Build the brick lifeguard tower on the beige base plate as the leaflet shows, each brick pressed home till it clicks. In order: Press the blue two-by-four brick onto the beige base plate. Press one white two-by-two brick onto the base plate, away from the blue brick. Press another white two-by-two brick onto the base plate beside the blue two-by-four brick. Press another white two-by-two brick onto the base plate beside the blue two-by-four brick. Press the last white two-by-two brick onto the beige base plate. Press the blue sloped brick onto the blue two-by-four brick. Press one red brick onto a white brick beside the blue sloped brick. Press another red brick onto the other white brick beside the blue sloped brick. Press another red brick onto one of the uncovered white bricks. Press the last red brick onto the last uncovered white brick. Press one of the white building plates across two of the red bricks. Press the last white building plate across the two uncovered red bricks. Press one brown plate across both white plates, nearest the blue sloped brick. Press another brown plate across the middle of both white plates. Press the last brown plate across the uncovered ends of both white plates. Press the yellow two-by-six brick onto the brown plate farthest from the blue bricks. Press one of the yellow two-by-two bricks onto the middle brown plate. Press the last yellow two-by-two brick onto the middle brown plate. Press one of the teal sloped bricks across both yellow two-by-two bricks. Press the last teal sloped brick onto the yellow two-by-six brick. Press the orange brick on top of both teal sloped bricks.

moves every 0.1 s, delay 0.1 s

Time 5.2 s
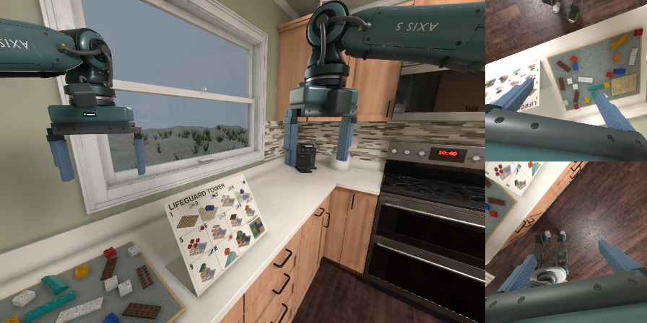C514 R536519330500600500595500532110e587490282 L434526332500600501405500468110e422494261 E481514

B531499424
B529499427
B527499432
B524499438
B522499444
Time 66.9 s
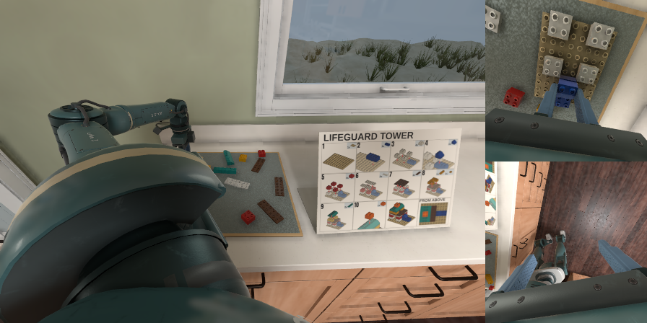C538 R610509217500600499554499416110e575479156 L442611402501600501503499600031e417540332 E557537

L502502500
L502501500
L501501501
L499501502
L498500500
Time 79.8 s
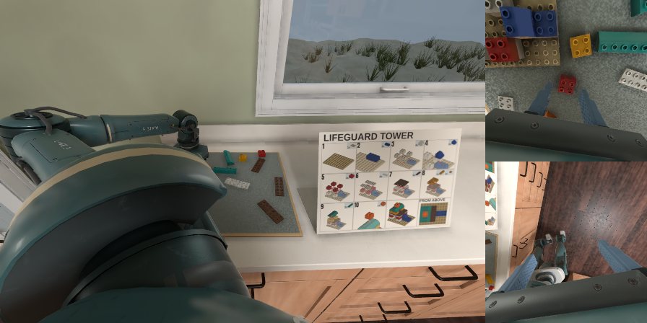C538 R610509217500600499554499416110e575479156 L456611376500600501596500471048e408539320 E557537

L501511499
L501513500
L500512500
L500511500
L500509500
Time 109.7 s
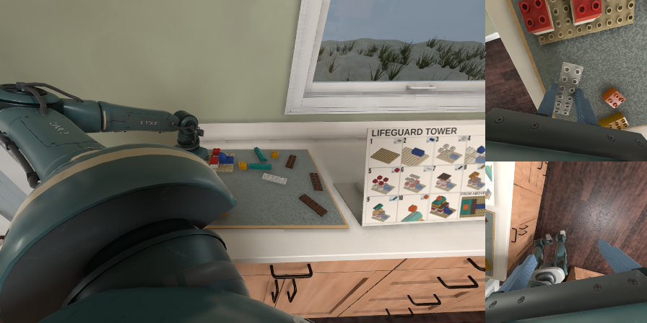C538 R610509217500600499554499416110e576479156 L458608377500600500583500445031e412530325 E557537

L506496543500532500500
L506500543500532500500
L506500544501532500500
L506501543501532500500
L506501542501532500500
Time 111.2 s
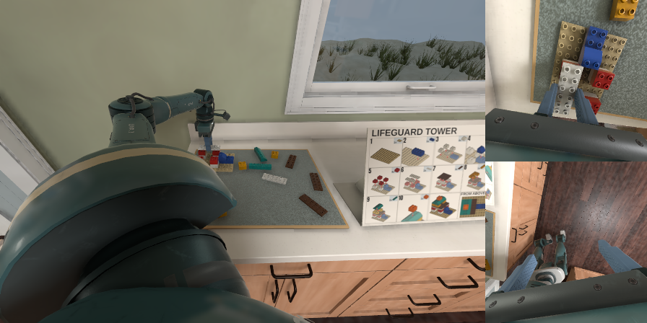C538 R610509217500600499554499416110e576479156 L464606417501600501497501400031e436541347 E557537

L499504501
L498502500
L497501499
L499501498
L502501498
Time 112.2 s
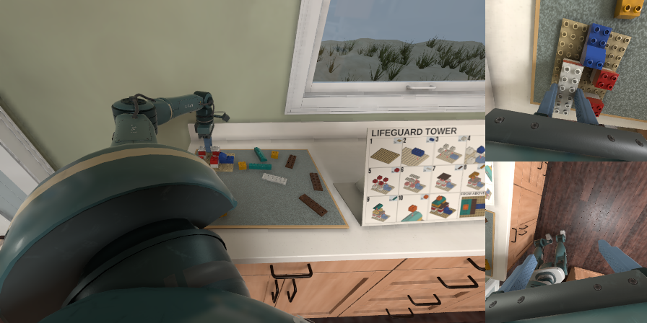C538 R610509217500600499554500416110e575479156 L464608418501600501497501400031e437542347 E557537

L498517498499500501500
hold
hold
hold
L499506499
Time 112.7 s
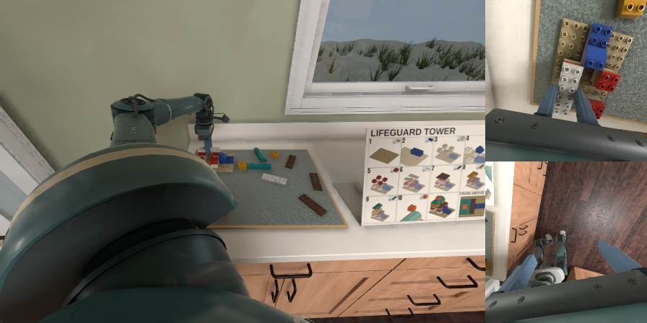C537 R610509217500600500554500416110e575479157 L463609418502600503497503400031e437542348 E557537

L500500500498501501500
L500499500
L500499499499500500510
L500499499500500500509
hold
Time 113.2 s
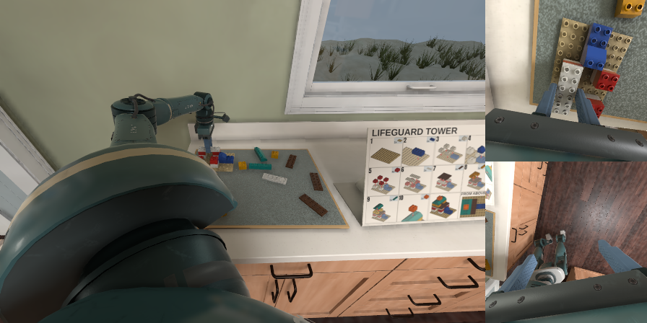C538 R610509217500600499554500416110e575479156 L464609417501600501497501400040e437542347 E557537

hold
hold
hold
L500494500
L501488500
L503487498
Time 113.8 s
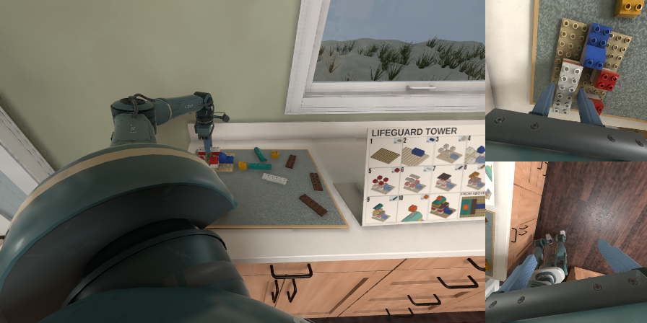C538 R610509217500600499554499416110e576479156 L464608417501600501496501400040e437542347 E557537

L508490496500501500508
L520495489500503500500
L535498482500505500500
L547500475500507500500
L553501472500508500500
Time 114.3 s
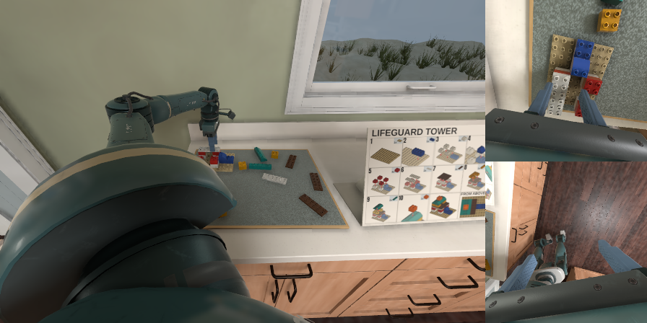C538 R610509217500600499554499416110e576479156 L475603412501600502491502400048e436541346 E557537

L556501470499508500500
L557501470499508500500e516503508
L557502471500508500500e520503510
L556505471500508500500e524504511
L557509470500508500500
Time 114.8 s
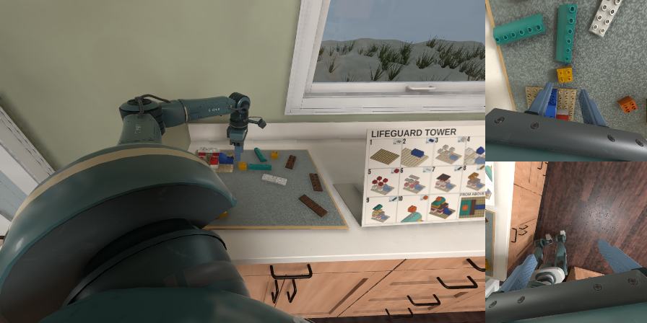C538 R610510217500600499554499416110e576480156 L504605396501600501476502403048e445544350 E557537

L556511471499508500500
L551513473499507500500
L545512476500506500500
L530509483500505500500
L516505491
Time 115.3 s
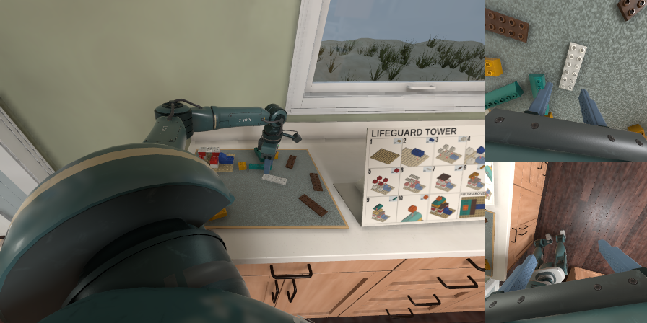C538 R610509217500600499554499416110e576479156 L530610382500600501464501407048e460548354 E557537

L506502497
hold
hold
hold
L499506500
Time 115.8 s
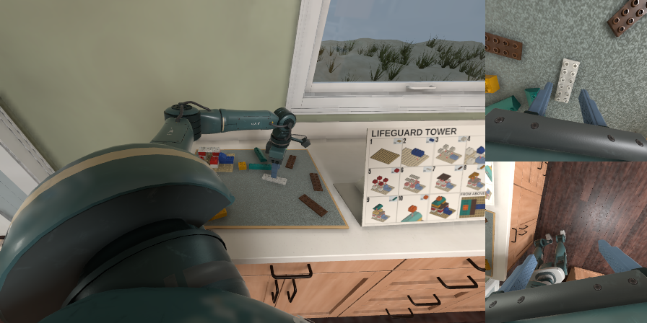C538 R610509217500600499554499416110e576479156 L533611380501600501463501407048e462548355 E557537

L499512500
L500515500
L500514500
L500512500
L500510500
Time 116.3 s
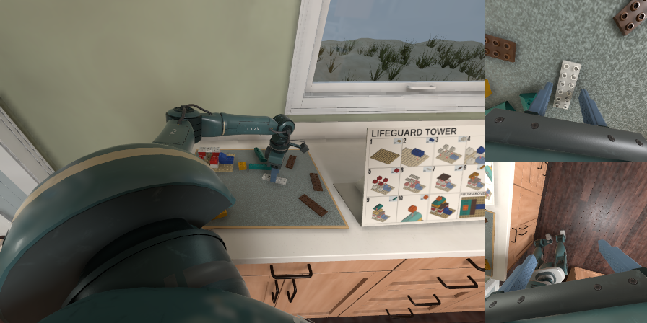C538 R610509217500600499554499416110e576479156 L533618380501600500463501407048e462550354 E557537

L500508500
L500505501
L500503501
L500501500
hold
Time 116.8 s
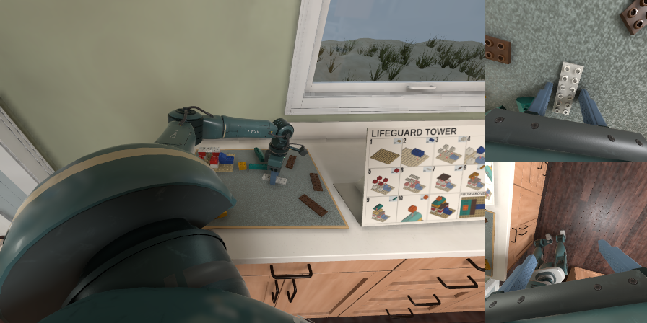C538 R610509217500600499554499416110e576479156 L533620380501600500463501407048e463551354 E557537

L500500500500500499460
L500500500500500499460
L500500500500500500460
L500500500500500500463
hold
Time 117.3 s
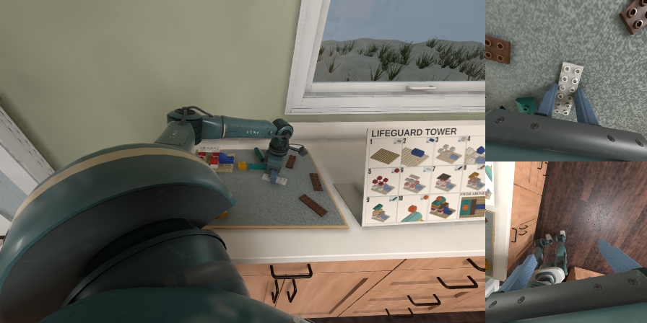C538 R610509217500600499554499416110e576479156 L533620380501600500463501407031e462551354 E557537

hold
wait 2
L496495501
L490489502500499500500
L477478506500497500500
L464470511500495500500
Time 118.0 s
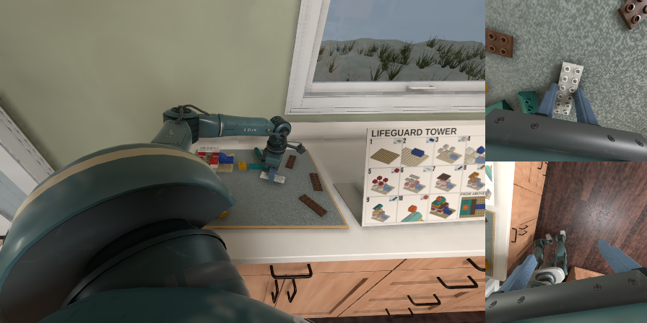C538 R610509217500600499554499416110e575479156 L528616381501600501465501406031e458549354 E557537

L453471514500493500500
L446479516500492501500
L443489516500492501500
L443497516499492500500
L442500517500492500500
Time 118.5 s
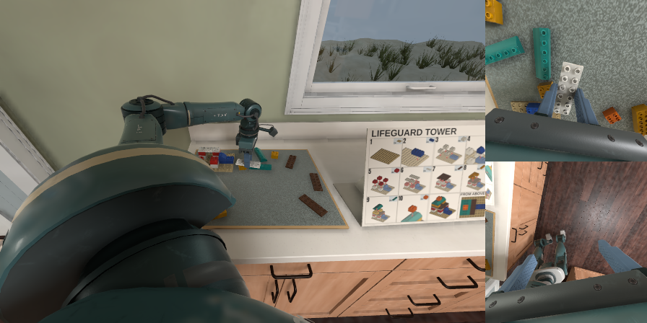C538 R610509217500600499554500416110e576479156 L503606389501600501476501403031e441543349 E557537

L442500517500492500500
L442500517500492500500
L444500516500492500500e478494486
L448500515500493501500
L457499513500494500500
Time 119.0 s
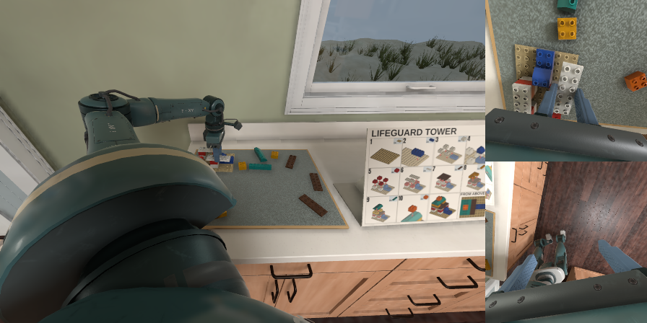C538 R610509217500600499554500416110e576479156 L473606398501600501491501400031e427537341 E557537

L471500508500496500500
L484500504
L495500502
hold
hold
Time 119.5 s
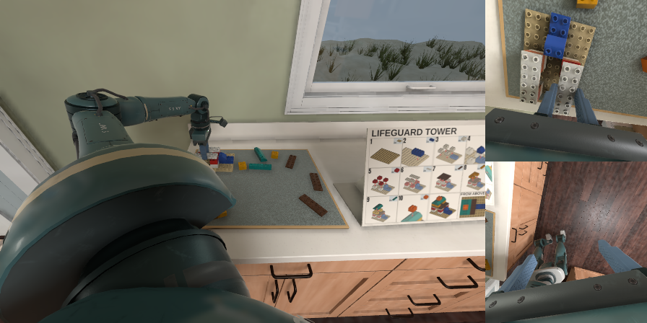C538 R610509217500600499554499416110e576479156 L463606401501600501496501400031e423536338 E557537

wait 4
L501500500
hold
hold
hold
L500503500
L500506501
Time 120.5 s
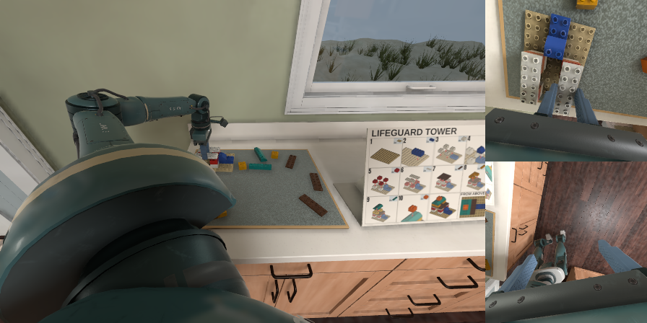C538 R610509217500600499554499416110e576479156 L463606401501600501496501400031e423536338 E557537

L500506501500499500500
L500504501
L498502500
hold
L499501499
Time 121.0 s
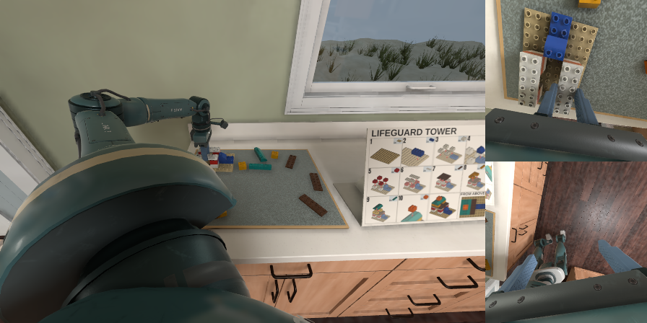C538 R610509217500600499554500416110e576479156 L463608402501600501496501400031e424536338 E557537

L501501499
L501501500
L501501502
L500505501
L500509500
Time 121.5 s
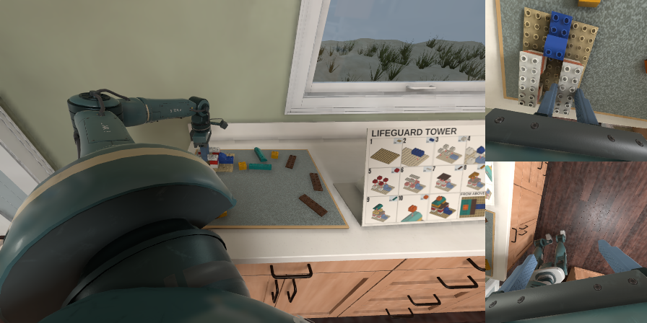C538 R610509217500600499554500416110e576479156 L463608402501600501496501400031e424536338 E557537

L499513499500500501500
L499517498
L499517498
hold
hold
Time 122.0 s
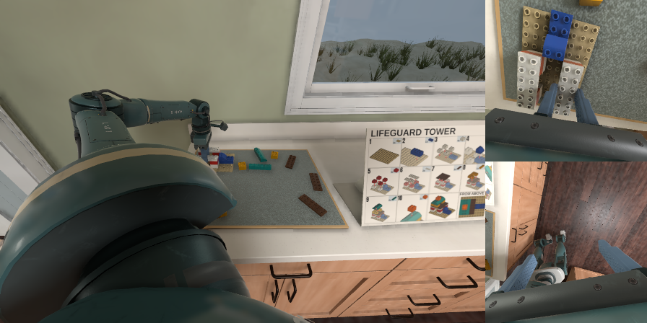C538 R610509217500600500554500416110e575480156 L463610402501600502497502400031e424536339 E557537

L499505499
L500499499
L500498499499501500500
L500498499499501500510
L501498500500500500509
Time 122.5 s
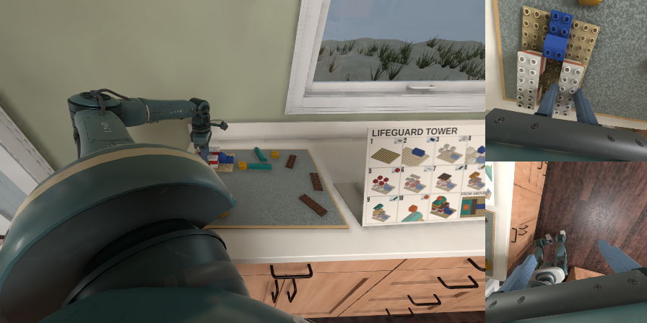C538 R610509217500600499554499416110e576479156 L463610401501600501496501400034e424536338 E557537

hold
hold
hold
hold
L501494500
L505486500500498499500
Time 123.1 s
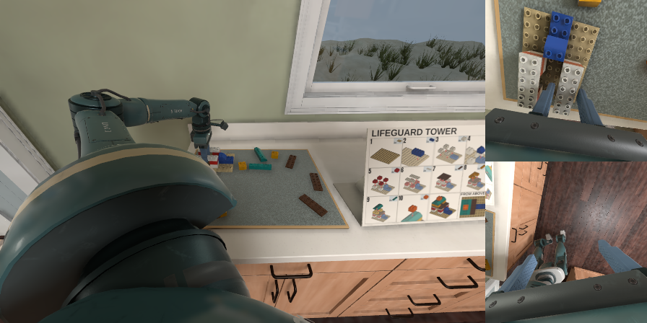C538 R610509217500600499554499416110e576479156 L463609401501600501496501400040e424536338 E557537

L517478501500493499500
L533474503500488498508
L551481504500483498500
L561492506500478497500
L567499506501476497500
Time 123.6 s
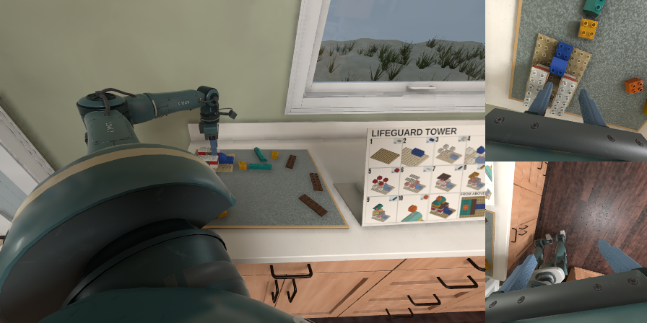C538 R610509217500600499554499416110e576479156 L476599402503600502512501401048e428538342 E557537

L567501507501475497500
L568501506502475496500e542509520
L567501506502475496500e544506516
L567502507503475497500
L567507507503476497500
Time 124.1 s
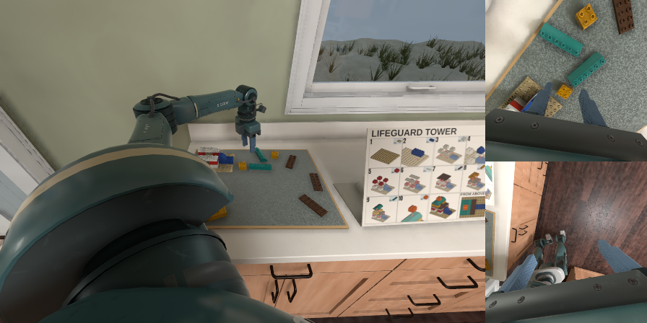C538 R610509217500600499554499416110e576479156 L515599406509599506558500418048e456544354 E557537

L567512507503476497500
L566518507503476497500
L561521506503477498500
L554521505503480498500
L537515504503486498500
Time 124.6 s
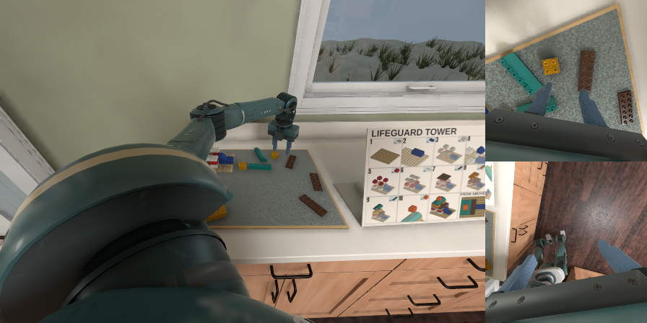C538 R610509217500600499554499416110e576479156 L549607409508599514586500450048e488550354 E557537

L519510503502492499500
L506505502
hold
hold
hold
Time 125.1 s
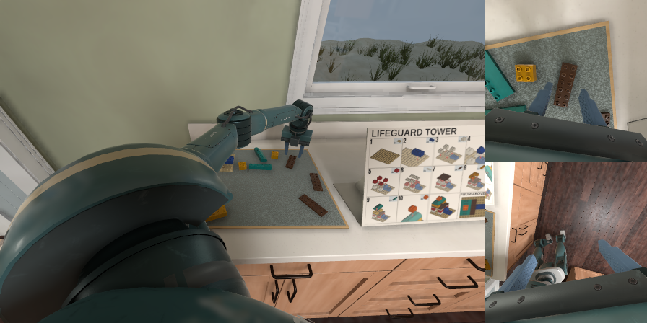C538 R610509217500600499554499416110e576479156 L556610409508598517591499459048e494551352 E557537

hold
hold
L499500501
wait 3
L500506500
L500512499
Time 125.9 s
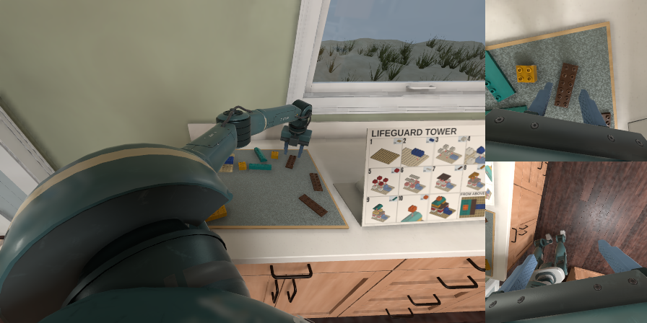C538 R610509217500600499554499416110e576479156 L556610410508598517591499459048e494551352 E557537

L501515499
L501514500
L500512500
L500510500
L500508499
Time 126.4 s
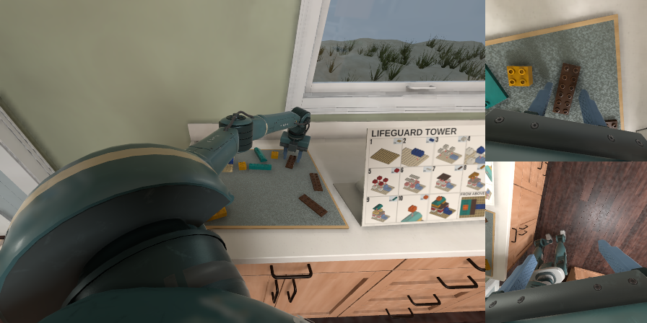C538 R610509217500600499554499416110e576479156 L556618410508598517591499459048e496554351 E557537

L500505500
L500502500
hold
L500500500500500500460
L500500501500500500460
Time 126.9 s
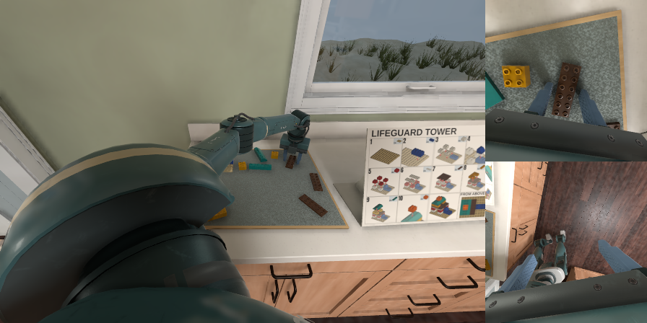C538 R610509217500600499554499416110e576479156 L556619409508598517591499459043e496555351 E557537

L500500500500500500460
L500500500500500500466
hold
hold
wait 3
L495494500500499500500
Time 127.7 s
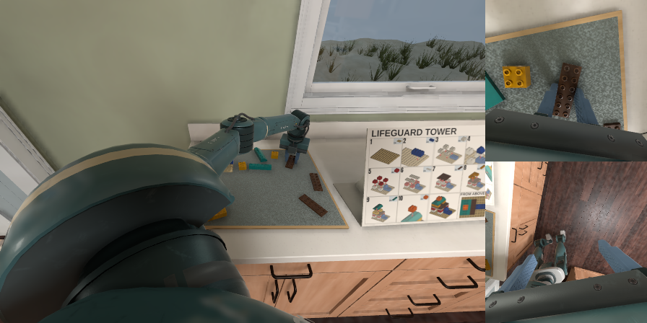C538 R610509217500600499554499416110e576479156 L556619410508598517591499459031e496555351 E557537

L487486500500498500500
L470474500500496500500
L453466500500494500500
L440469500500493500500
L435479499499492500500
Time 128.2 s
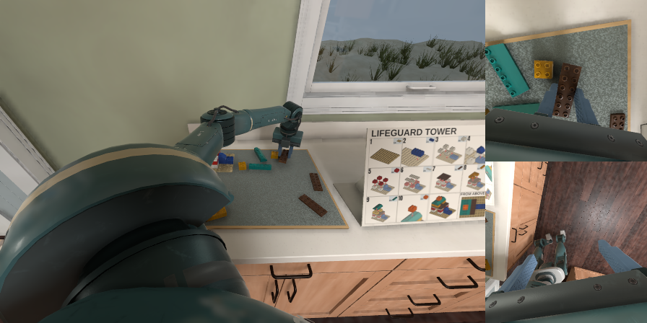C538 R610509217500600499554500416110e576479156 L542608410507598518594500465031e473549355 E557537

L432490499499491500500
L431497499499491500500
L432500499500491500500
L432500499500491501500
L433499499499492501500
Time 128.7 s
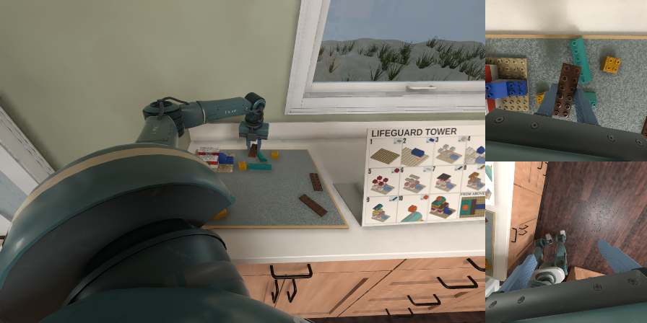C538 R610509217500600499554500416110e576479156 L506604409505598519598499480031e443543350 E557537

L434499499499492500500
L438500500500492500500
L445500500500493500500
L463500499500495500500
L479500500e489499493
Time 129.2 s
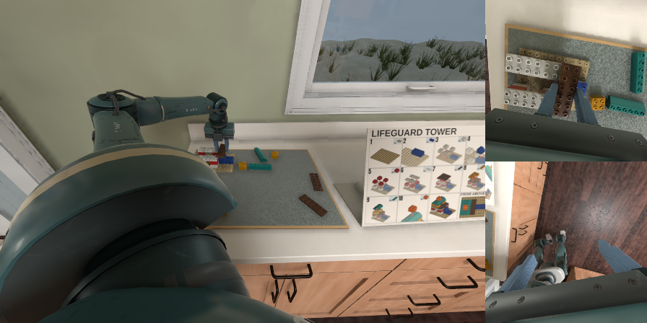C538 R610509217500600499554500416110e576479156 L477604410502598519600499493031e428537342 E557537

L492500500500499501500
hold
hold
hold
L501503501
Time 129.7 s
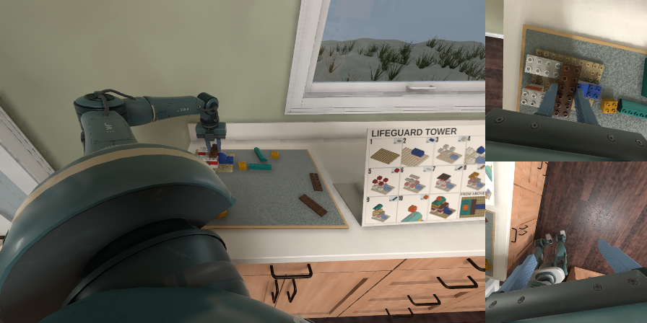C538 R610509217500600499554499416110e576479156 L471604409501598519600500496031e426537340 E557537

L501505501
L500506500499501499500
L499505499
L499502498500500500500
L500502497
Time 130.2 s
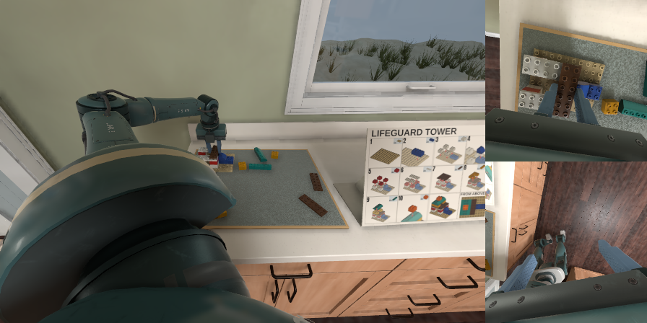C538 R610509217500600499554499416110e576479156 L471606410502598518600499495031e426537340 E557537

L501501500
L502501502
L500501502
L498502500
L497505499
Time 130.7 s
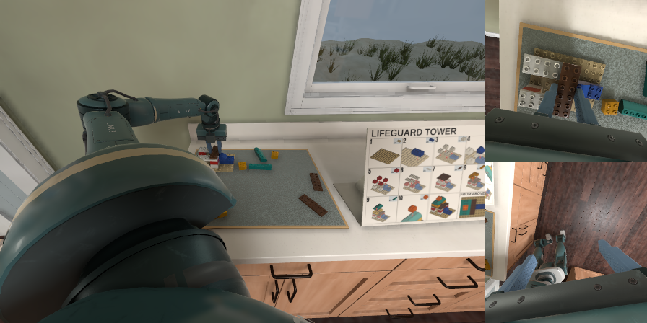C538 R610509217500600499554499416110e576479156 L471606410502598518600499495031e426537340 E557537

L498510499
L499514499499500501500
L498517499498500502500
L498516498
hold
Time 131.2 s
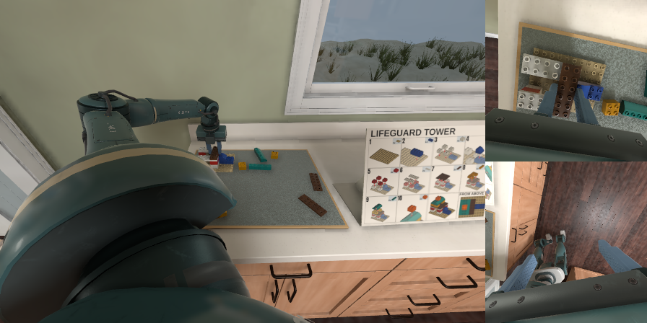C537 R610509217500600500554500416110e576480157 L471607410502598519600499495031e426537341 E557537

hold
hold
L499506499498500501500
L500500500499500500500
L500498500
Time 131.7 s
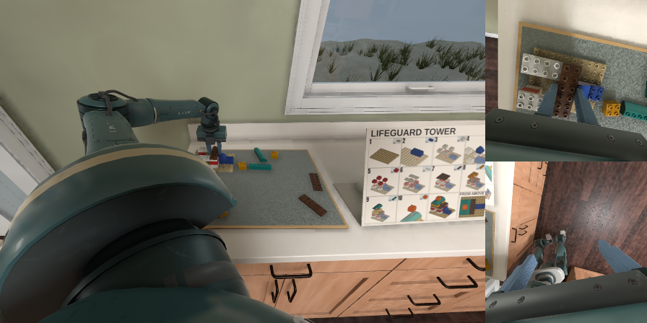C538 R610509217500600499554499416110e576479156 L471607409502598519600499496031e426537340 E557537

L500498500499500500510
L500498500499500500509
hold
hold
hold
hold
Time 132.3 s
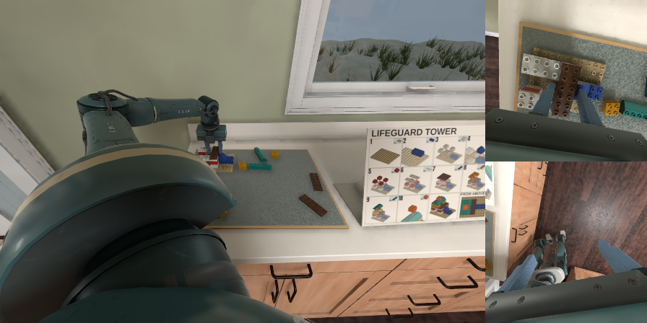C538 R610509217500600499554499416110e576479156 L471607409502598518600499495040e426537340 E557537

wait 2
L500494500
L501488499
L503484498500501500500
L508485495500503500540
L521491486499506500540
L536498476498510500540
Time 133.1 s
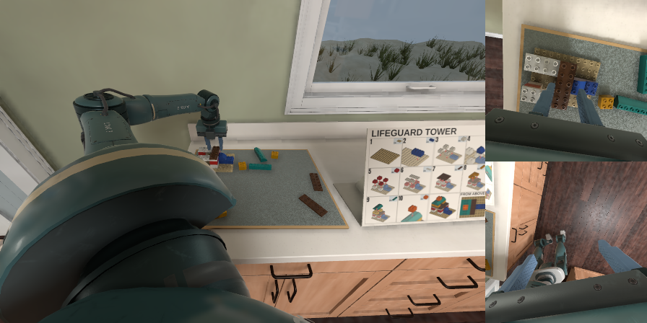C538 R610509217500600499554499416110e576479156 L473601408502598518600499494040e425537340 E557537

L547501469497514501540
L552501465497515501540
L555501463497516501540
L554501464497516501534
L554500464497516501500
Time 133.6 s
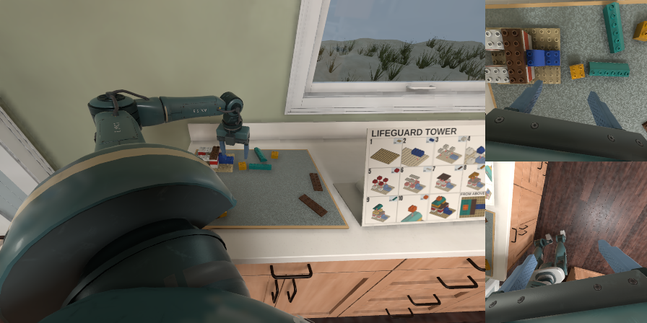C538 R610509217500600499554499416110e576479156 L496601392504599513596500470086e431539344 E557537

L554500464497515501500
L554500463497516501500e536509517
L555501463497516501500
L554503464497516501500
L554507463497516502500
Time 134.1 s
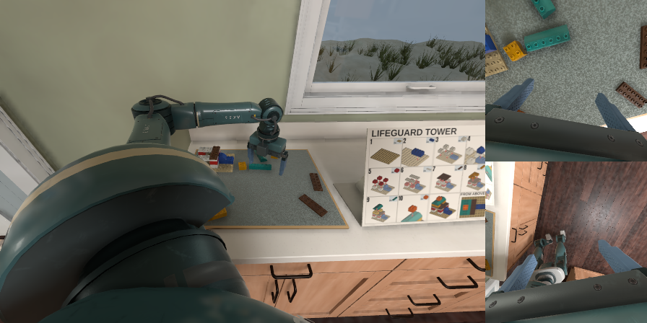C538 R610509217500600499554499416110e576479156 L525600373505600507583500444110e449544352 E557537

L553512464498515502500
L553517464498515502500
L549519467498514502500
L543518470498513501500e546509497
L529513480499509501500
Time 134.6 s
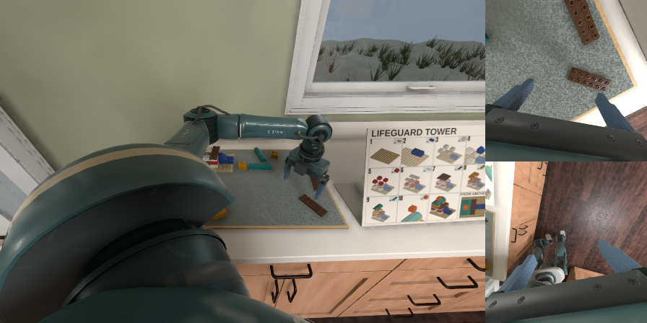C538 R610509217500600499554499416110e576479156 L555608352501600502563500422110e480552354 E557537

L516507490500505500500
L506503496
hold
hold
hold
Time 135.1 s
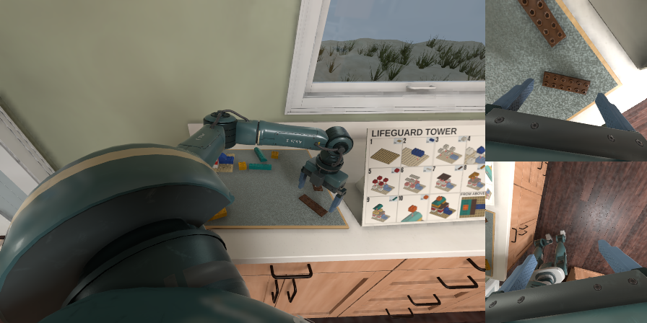C538 R610509217500600499554499416110e576479156 L561611348501600501557500418110e485553354 E557537

L500506500499500500500
L500512499
L500514499
L499514499
L499512500
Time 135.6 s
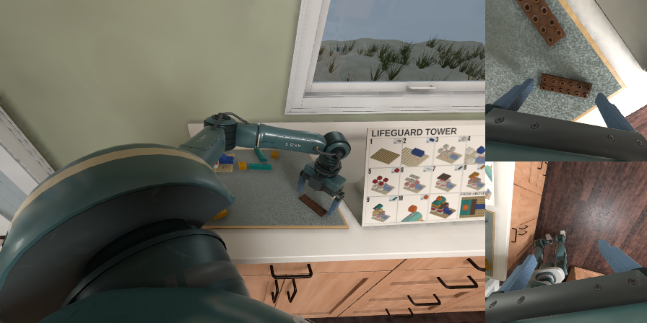C538 R610509217500600499554499416110e576479156 L561616347501600500557500418110e485555353 E557537

L500510500
L501508500
L500506500
hold
hold
